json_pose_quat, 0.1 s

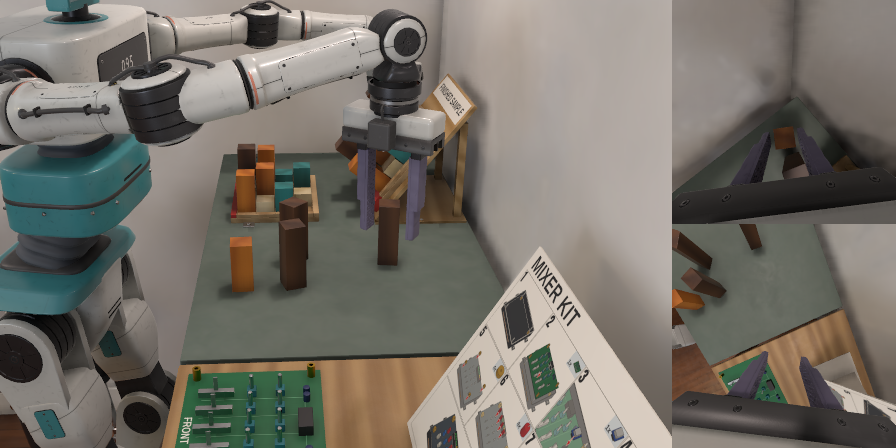R 606 -234 229, 0 0 -100, 93 -36 0, 58. L 571 666 106, 12 33 -93, 95 -32 1, 49. Camera 663 -1207 675, -12 90 -42, 99 14 1
{"right": {"position": [0.606, -0.234, 0.229], "rotation": [0.000, -0.826, -0.564, 0.000], "gripper": 0.058}, "left": {"position": [0.571, 0.666, 0.106], "rotation": [0.103, -0.800, -0.573, -0.148], "gripper": 0.049}}

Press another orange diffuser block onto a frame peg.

{"left": {"position": [0.571, 0.667, 0.088]}}
